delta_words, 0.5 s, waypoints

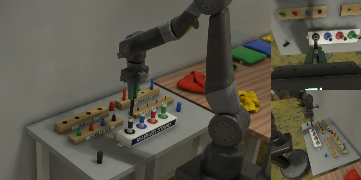R 51 754 1465, 0 100 0, 69 0 72, 13. Base. Camera 960, 4 44 90, 100 -8 0

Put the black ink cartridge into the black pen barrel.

R down 25 tipaway 0 close 2 B500500500
